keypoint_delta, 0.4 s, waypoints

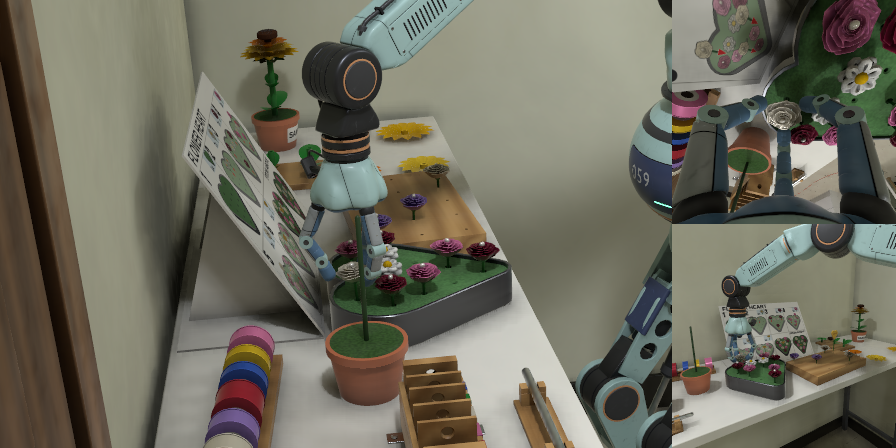R -22 572 1266, -2 100 -2, 100 2 6, 42, tips 0 -30 147, 25 14 147, -25 14 147. Base. Camera 1442, -3 37 93, 100 8 0

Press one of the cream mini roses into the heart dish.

R524478515427470462479509462t500487500i513507500m487507499
